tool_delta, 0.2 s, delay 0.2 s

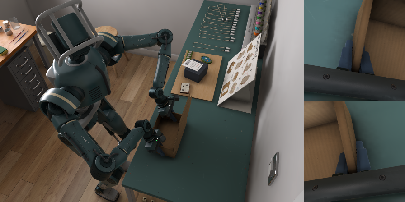R 0 1198 697, 45 88 -17, -35 0 -94, 9. L 72 1191 910, 48 86 -17, -34 1 -94, 9. Base. Camera 1220, -4 75 66, 100 5 0

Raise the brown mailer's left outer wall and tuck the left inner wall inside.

R499500505500503500497 L488496521500498500498 B500500500
